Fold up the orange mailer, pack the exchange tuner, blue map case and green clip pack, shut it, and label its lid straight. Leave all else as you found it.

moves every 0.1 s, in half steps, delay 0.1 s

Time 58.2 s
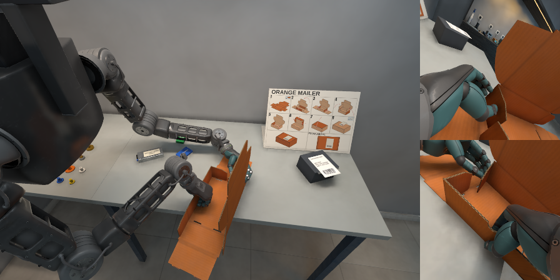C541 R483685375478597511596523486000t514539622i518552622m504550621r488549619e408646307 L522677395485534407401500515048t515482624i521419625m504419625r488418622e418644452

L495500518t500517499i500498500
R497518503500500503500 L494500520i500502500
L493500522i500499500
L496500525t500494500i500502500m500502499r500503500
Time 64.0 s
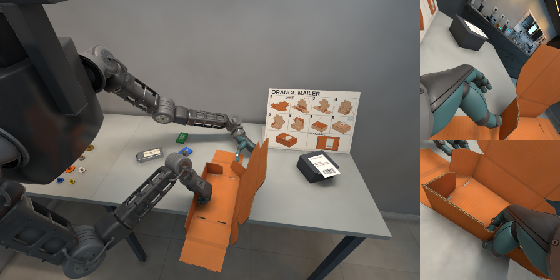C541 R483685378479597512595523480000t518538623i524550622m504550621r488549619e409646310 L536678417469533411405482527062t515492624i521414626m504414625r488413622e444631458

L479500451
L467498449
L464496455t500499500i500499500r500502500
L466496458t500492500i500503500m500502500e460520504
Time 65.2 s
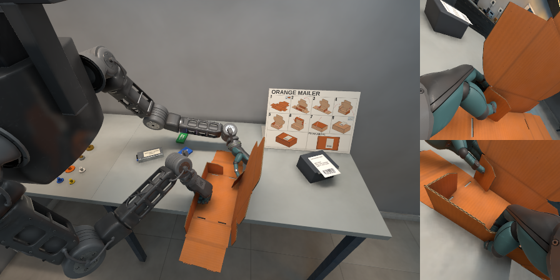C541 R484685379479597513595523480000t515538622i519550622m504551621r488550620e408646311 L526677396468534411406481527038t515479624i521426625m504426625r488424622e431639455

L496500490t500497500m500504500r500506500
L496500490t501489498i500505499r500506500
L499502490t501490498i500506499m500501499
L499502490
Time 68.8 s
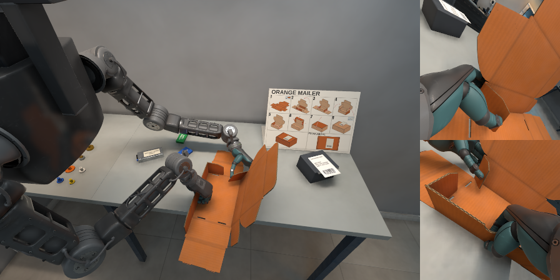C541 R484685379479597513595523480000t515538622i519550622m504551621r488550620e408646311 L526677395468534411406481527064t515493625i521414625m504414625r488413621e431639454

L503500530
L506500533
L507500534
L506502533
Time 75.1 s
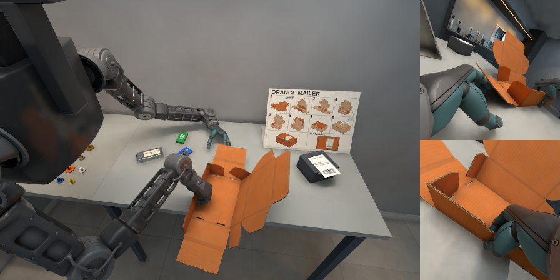C541 R483685379479597512595523479000t516538623i521550622m505550621r488549619e418642302 L501681446472542414409517538067t515494625i521412626m504412625r488412621e415637472

hold
hold
Li500500499
hold
L497498503i500499499
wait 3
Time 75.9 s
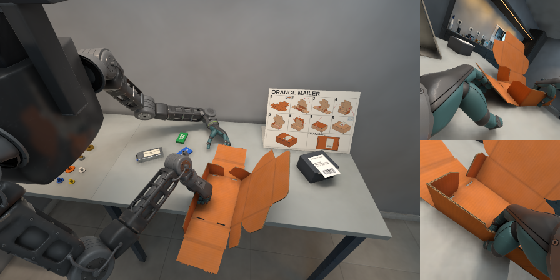C541 R483685379479597512595523479000t516538623i521550622m505550621r488549620e418642302 L501681446472542414409517538067t515494625i521412625m504412625r488412621e415637472

L464496511
L433486519t500504500i501495500m500496500r500496500
L437462506494502500500
L475436482487502501500t500506500i501493500m500494500r500494500e459498508
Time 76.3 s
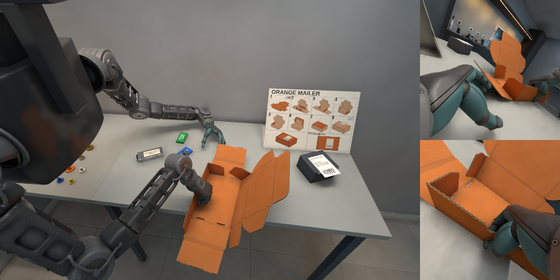C541 R483685379479597512595523479000t516538623i521550622m505550621r488549620e418642302 L492679448472542414409517538071t515496625i521409625m504410625r488410621e407637474

L519428458484502501500t500507500i501490500m500493500r500493500
L546438444484500501500i501490500m500494500
L569454433484500501500i501490499
L579472429487500501500t500501500i500491498
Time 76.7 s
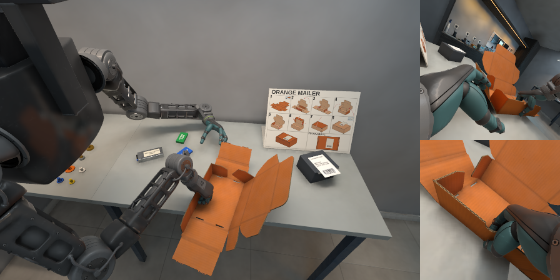C541 R485685378480597512595522478000t517539622i521552622m505550622r488548619e419642302 L499665437470531410409521537085t515504625i521405627m504402625r488402621e407638472

L583482428489500500500i500490497r500499500
L584486425489500500500i501489497
L581486422489500500500i501488497
L575488422490498501500i501487497
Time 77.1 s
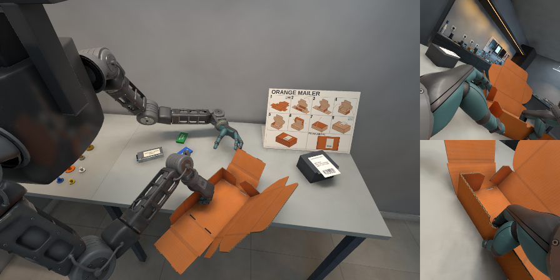C541 R486685378481597512595521478000t520539622i521554623m505547620r488548619e419642302 L514661424470525408410523536085t515504625i521406627m503402625r488401621e419639466

L547496424494498500500
L510508428496500498500i499500499
L484516433i499507501m501500500
L478518438i499508502
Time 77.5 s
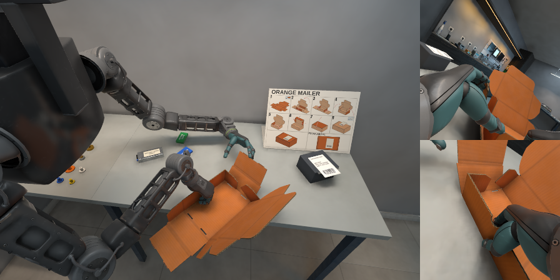C541 R486685378481597512595521478000t521539622i521554623m505547620r488548619e419642302 L522660408471520407410526534091t515504625i523395624m504402625r488401621e428640456

L479518457i497508502
L487510482i498507502
Li499506501
hold
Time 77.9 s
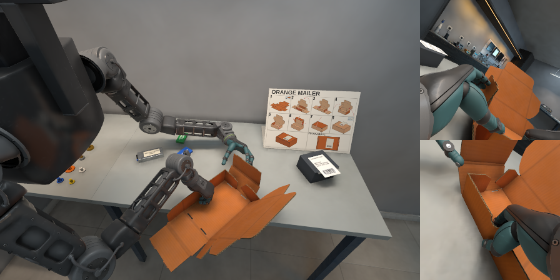C541 R486685378481597512595521478000t521539622i521554623m505547620r488548619e419642302 L520662401471520407410526534087t515504625i521402626m505402625r488401621e426642452

Li499504500
L493502501501500499500
L493500501
L494492503
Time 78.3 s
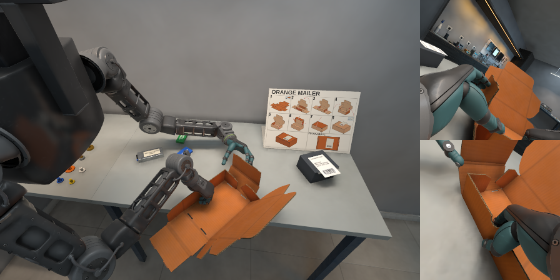C541 R485685378481597512595521478000t521539622i521554623m505547620r488548619e419642302 L520661401471521407410526534086t515504625i520404625m505402625r488401621e425642453

L494484505i500501501
L495480507i501501501
L495480507i501500500
L495480507i501500500
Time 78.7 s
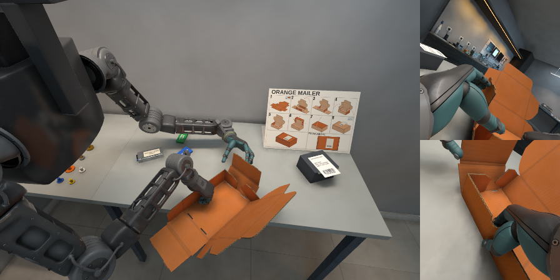C541 R485685378481597512595521478000t521539622i521554623m505547620r488548619e419642302 L520657403471521407410526534086t515504625i520404626m505402625r488401621e425642454

R483526502 L495480507i501499500e499496514
R487516501 L495482507i501499500
R491510502500494508500 L495480507i501499500
R496504501500490506500 L495480507i500499500m499500500
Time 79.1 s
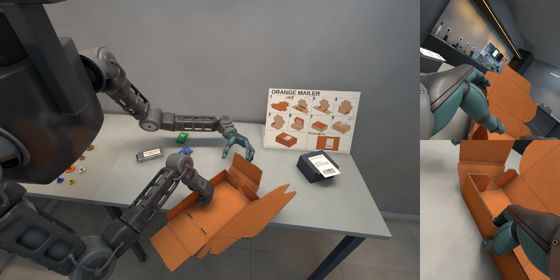C541 R485684378480597512595522479000t521539622i521554623m505547620r488548619e419642302 L520653404471521407410526534087t515504625i521403626m504402625r488401621e424641456

R499502501501484504500 L498478507
R500502503501478504500 L500480506
R501502504501474504500 L501478504
R503502506500472503500 L501480504
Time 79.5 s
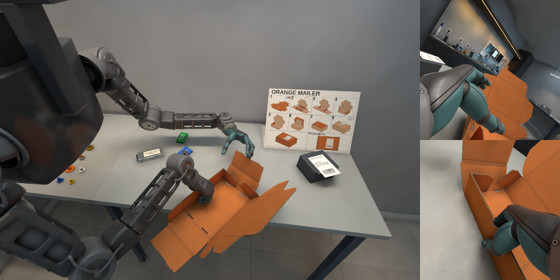C541 R485684379478597509597523491000t521539622i521555623m505547620r488548619e421641301 L520648405471521407410526534087t515504625i521402626m503402625r488401621e424641458

R500502506500472503500 L501480507
R500502506501472504500 L501478507
R500502506501472504500 L501478507m501500500
R500504506501472504500 L501480507
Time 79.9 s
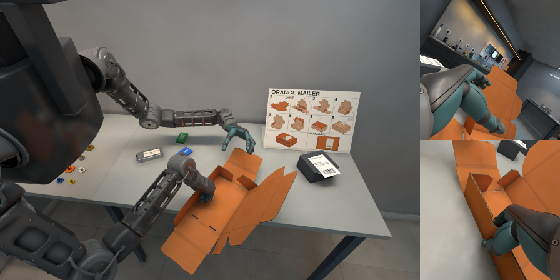C541 R485684379477597504597523509000t521539622i521555623m505547620r488548619e423640298 L520644406471521407410526534087t515504625i521402626m504402625r488401621e424640459

R500502503501476504500 L500482506
hold
R499504501
hold
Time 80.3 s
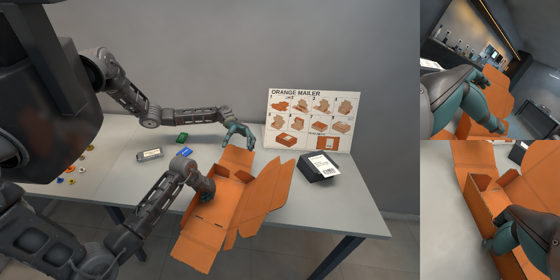C541 R485684380476597502596523519000t521539622i521555623m505547620r488548619e424639297 L520642407471521407410526534087t515504625i521402626m504402625r488401621e424640460

hold
hold
R500502506500486503500
R500502508500474503500
R500504511501468504500
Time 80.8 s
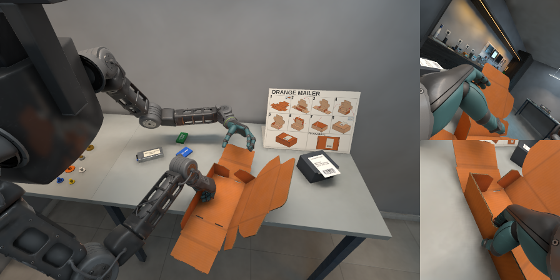C541 R485684380477597500594523526000t521539622i521555623m505547620r488548619e425638297 L520642407471521407410526534087t515504625i521402626m504402625r488401621e424640460

R501502510501468504500e523486492
R500502508501470504500
R498502507500476506500
R498504504498488504500
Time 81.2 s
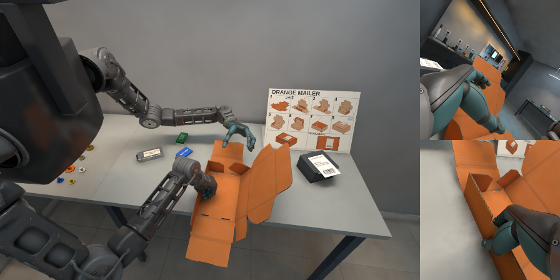C541 R486684382477597495587523544000t521539622i521555623m505547620r488548619e428636295 L520642407471521407410526534087t515504625i521402626m504402625r488401621e424640460

R497504503500502503500
R496502501501516504500
R496502501501528504500
R496502501500534503500
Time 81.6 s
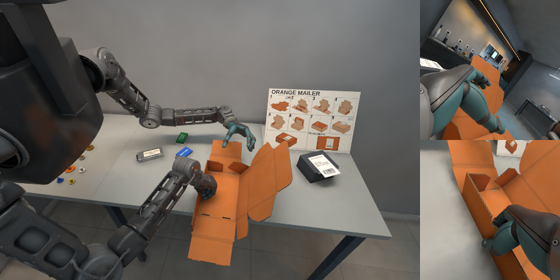C541 R486684382476597498591523535000t521540622i522555623m505547620r488548619e427637296 L521642407471521407410526534087t515504625i521402626m504402625r488401621e424640460

R496502501500536503500
R496502501500536503500
R496502501500536503500
R496502501500536503500t501530483m500496498r500501500
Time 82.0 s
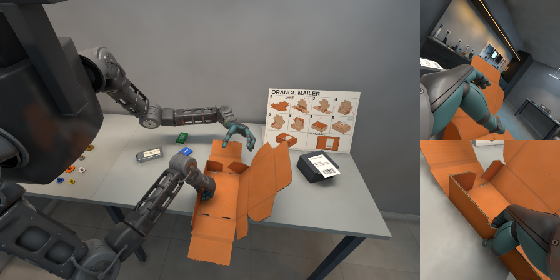C541 R485684382476597504596523513000t519540622i522554623m505550621r488548619e424639299 L520642407471521407410526534087t515504625i521402626m504402625r488401621e424640460

R496502501500534503500
R496508501500522503500
R496514501m500493496r500499500
R496516501
